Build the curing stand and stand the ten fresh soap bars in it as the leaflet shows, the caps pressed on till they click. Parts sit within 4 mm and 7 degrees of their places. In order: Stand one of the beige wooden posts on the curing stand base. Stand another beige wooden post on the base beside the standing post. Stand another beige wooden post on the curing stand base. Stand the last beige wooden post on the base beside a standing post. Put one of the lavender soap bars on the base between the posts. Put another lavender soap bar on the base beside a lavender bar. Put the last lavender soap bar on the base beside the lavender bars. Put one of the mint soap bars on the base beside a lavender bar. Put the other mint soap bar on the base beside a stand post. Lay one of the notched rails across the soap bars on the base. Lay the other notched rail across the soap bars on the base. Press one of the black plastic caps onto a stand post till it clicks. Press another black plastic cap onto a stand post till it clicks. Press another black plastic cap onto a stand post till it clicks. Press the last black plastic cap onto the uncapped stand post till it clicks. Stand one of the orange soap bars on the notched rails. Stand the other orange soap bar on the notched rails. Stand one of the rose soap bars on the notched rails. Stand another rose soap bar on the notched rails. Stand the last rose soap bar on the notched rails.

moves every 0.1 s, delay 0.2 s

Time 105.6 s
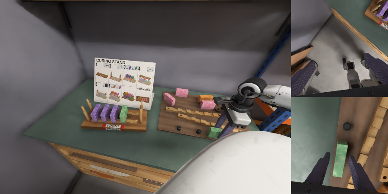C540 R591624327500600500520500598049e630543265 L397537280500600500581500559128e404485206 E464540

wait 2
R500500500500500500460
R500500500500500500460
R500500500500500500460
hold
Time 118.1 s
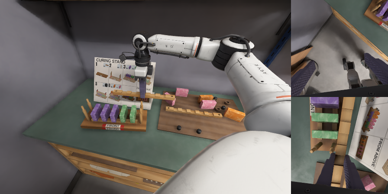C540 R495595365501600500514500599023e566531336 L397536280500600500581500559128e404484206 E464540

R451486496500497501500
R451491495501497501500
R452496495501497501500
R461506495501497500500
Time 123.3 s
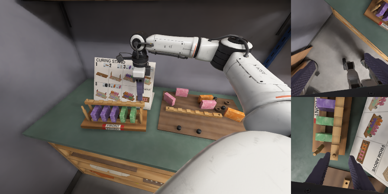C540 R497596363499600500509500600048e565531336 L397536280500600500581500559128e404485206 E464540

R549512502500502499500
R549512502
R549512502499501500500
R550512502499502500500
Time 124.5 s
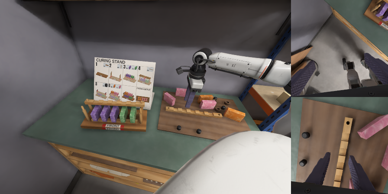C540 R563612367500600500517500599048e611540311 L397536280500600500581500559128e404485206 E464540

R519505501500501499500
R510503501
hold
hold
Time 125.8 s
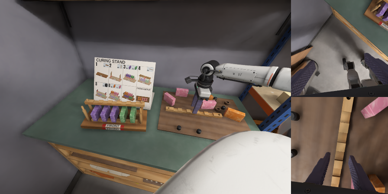C540 R574626367500600500518500598048e615541307 L397536280500600500581500559128e404485206 E464540

R500505500
hold
hold
R500500500500500500460
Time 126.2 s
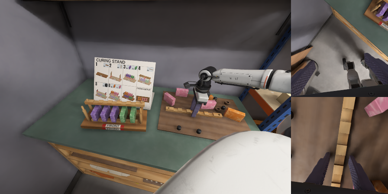C540 R574632367500600500518500598048e614541308 L397536280500600500581500559128e404485206 E464540

R500500500500500500460
R500500500500500500460
hold
R500500500500500500471
hold
R500498500
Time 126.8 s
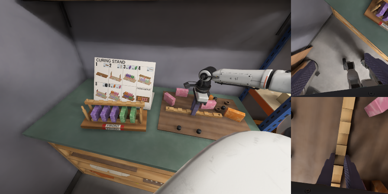C540 R574632367500600500518500598023e614541308 L397536280500600500581500559128e404485206 E464540

R498488500
R494478501
R480474502
R465474504500499500500
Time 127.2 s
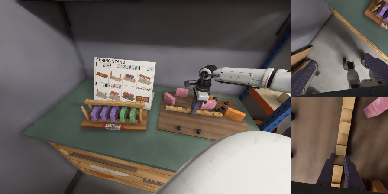C540 R573628367500600500518500598023e614541308 L397536280500600500581500559128e404485206 E464540

R455477506500498500500
R452481505
R451482503500499500500
R451482502500498500500
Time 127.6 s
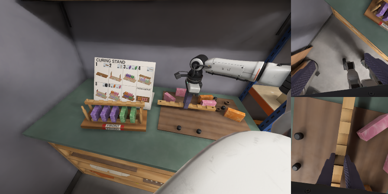C540 R557617369500600500516500599023e610541313 L397536280500600500581500559128e404485206 E464540

R452482500
R451482498500498501500e471493521 Le500500500
R451481497
R452481496500499501500
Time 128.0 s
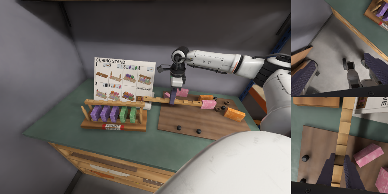C540 R536609369501600500514500599023e598540324 L397536280500600500581500559128e404485206 E464540

R452482494500498500500
R452482493500498500500
R452482491
R452481490500499501500
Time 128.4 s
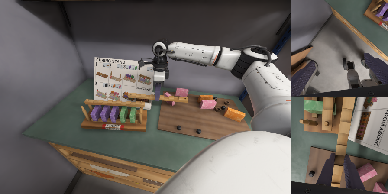C540 R514601367500600500512500599023e583537332 L397536280500600500581500559128e404484206 E464540

R453481489500498501500
R453482487500498500500
R453482485501498500500e459487503
R453482484
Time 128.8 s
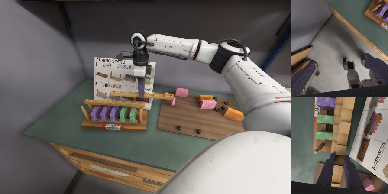C540 R493593362500600500510500600023e565534337 L397536280500600500581500559128e404484206 E464540

R454485483500499501500
R455490481500498501500
R456499481
R459508481500499500500
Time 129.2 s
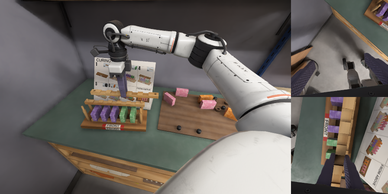C540 R472586355500600500508500600023e547529337 L397536280500600500581500559128e404485206 E464540

R473518487500499500500
R487524494
R496521498
R499516499
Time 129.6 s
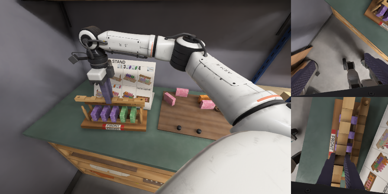C540 R458591348501600500506500600023e531530334 L397536280500600500581500559128e404484206 E464540

R500508500
hold
hold
R500504500
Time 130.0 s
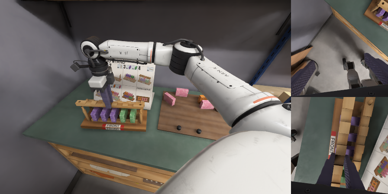C540 R457597348500600500506500600023e531533335 L397536280500600500581500559128e404484206 E464540

R500508501500500501500
R500508501
R501506500
R501506500
R500505500
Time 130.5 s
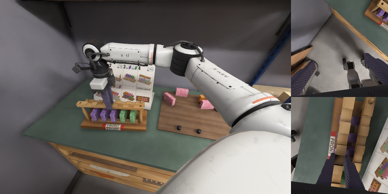C540 R457599348499600500506500600023e532535335 L397536280500600500581500559128e404485206 E464540

R500503500
hold
hold
hold
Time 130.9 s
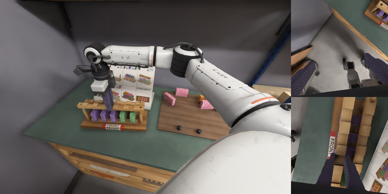C540 R457601348499600500506500600023e532536335 L397536280500600500581500559128e404485206 E464540

R500504500
R500508500
R500511500
R500511500
R500509500
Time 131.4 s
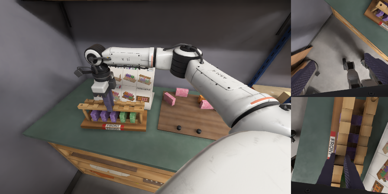C540 R457603348499600500506500600023e532536335 L397536280500600500581500559128e404485206 E464540

R500507500
R500504500
hold
hold
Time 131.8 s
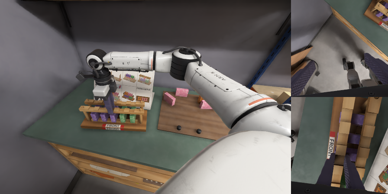C540 R457607348500600500506500600023e532538335 L397536280500600500581500559128e404485206 E464540

R500502500499500501515
hold
hold
hold
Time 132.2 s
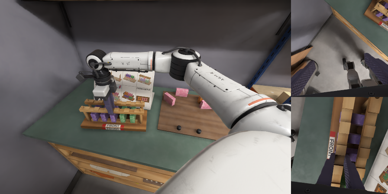C540 R457607348500600500506500600023e531539335 L397536280500600500581500559128e404485206 E464540

R500497501
R500488500
R501477500500500500508
R512470499501500501500
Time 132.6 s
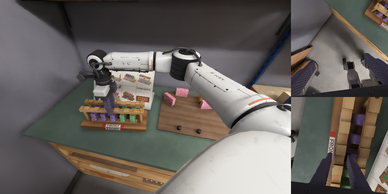C540 R457607348499600499506501600038e532539335 L397536280500600500581500559128e404485206 E464540

R525469497501500503500
R537480496500500505500
R545494495500501506500
R549503495500501507500
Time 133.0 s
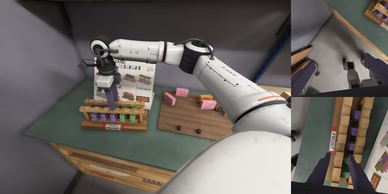C540 R465594347496600501506499600046e539533337 L397536280500600500581500559128e404485206 E464540

R550506494499501507500e566504493
R550507494499500506500
R549507494500500506500
R548507495500501506500
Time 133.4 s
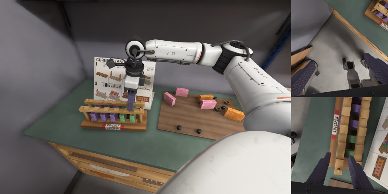C540 R486595345485599502507499600046e567534336 L397536280500600500581500559128e404484206 E464540

R549507495499501506500
R549507494499501506500
R549507494500500506500
R549506495501500506500
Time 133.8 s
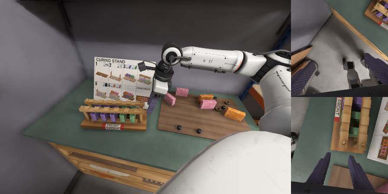C540 R508598343475597502508500600046e595538326 L397536280500600500581500559128e404484206 E464540

R549506495500501506500
R548509495500501506500
R546513495500501506500
R538517496500500505500
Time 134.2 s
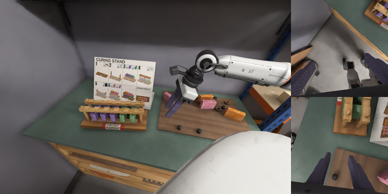C540 R530601340465594504509500600046e617540304 L397536280500600500581500559128e404484206 E464540

R529521497500500503500
R517521498500500502500
R508518499
R503511500
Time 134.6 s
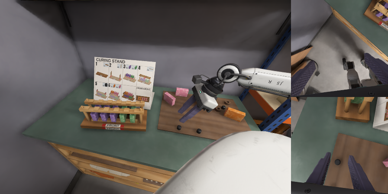C540 R545609339458591504510500600046e626539285 L397536280500600500581500559128e404484206 E464540

hold
hold
hold
R500506500
R499513500
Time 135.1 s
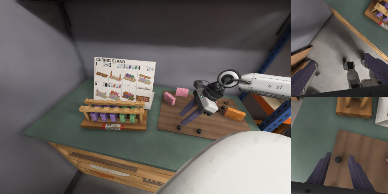C540 R546612339458591504510500600046e627538284 L397536280500600500581500559128e404484206 E464540

R499519500
R500524500e499502506
R500527500e498503508
R500526501e497500509
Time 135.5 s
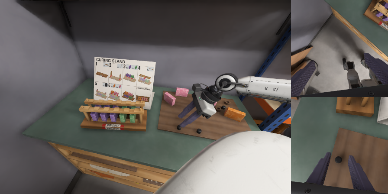C540 R546618339458591504509500600046e626538285 L397536280500600500581500559128e404484206 E464540

R500519500e498500507
R501511500e499501503
R500505500
hold
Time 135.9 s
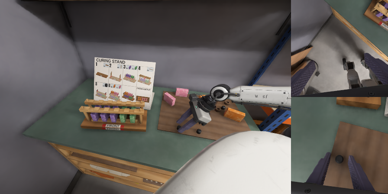C540 R546629339458591504509500600046e625539289 L397536280500600500581500559128e404485206 E464540

hold
hold
R500500500500500500460
R500500500500500500460
R500500500500500500460
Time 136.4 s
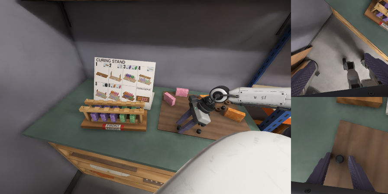C540 R546630339458591504509500600046e625539289 L397536280500600500581500559128e404485206 E464540

R500500500500500500467
hold
hold
R500493500
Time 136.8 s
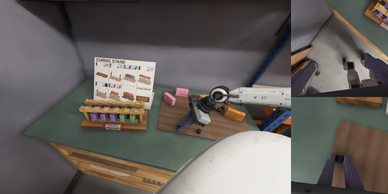C540 R546630339458591504510500600021e625539289 L397536280500600500581500559128e404485206 E464540

R500482500
R497470501
R491459502
R483455503
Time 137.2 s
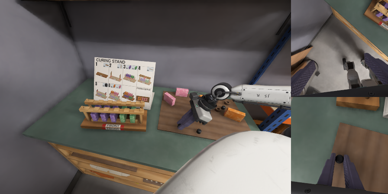C540 R546625339458591504510500600021e626539288 L397536280500600500581500559128e404485206 E464540

R474458505
R465464507
R459471508
R454477510
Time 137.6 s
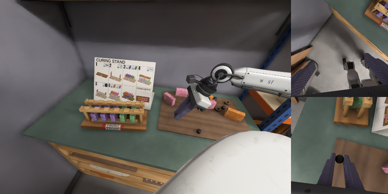C540 R537606341458591504510500600021e625539290 L397536280500600500581500559128e404485206 E464540

R452482510
R451486510
R450490511501499501500
R449492510e460495537 Le500500499
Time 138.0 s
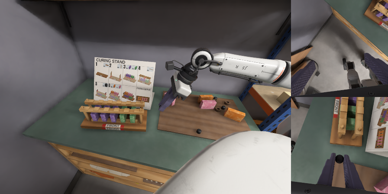C540 R516596345458591504509500600021e614540308 L397536280500600500581500559128e404484206 E464540

R449493511e458493533
R449493511e457494529
R449495510500500500500
R449495511
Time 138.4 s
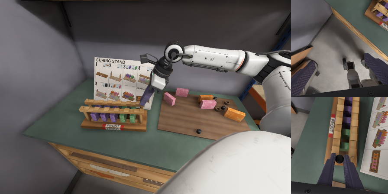C540 R493593349458591503508500600021e596538325 L397536280500600500581500559128e404484206 E464540

R449495511
R450494510501499501500
R450494510
R449495511
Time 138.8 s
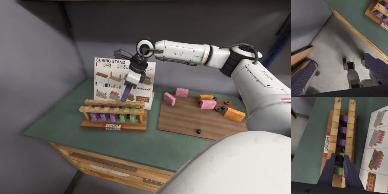C540 R471591354459591503508501600021e574536335 L397537280500600500581500559128e404484206 E464540

R449495512
R449495511e450493498
R449494511501500501500
R450494512
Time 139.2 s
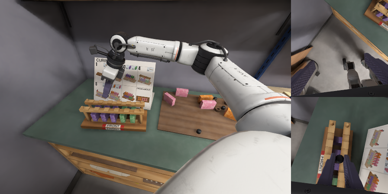C540 R448588358459591502507501600021e551535338 L397536280500600500581500559128e404484206 E464540

R451496512501499501500
R458502510
R470511507
R484516505
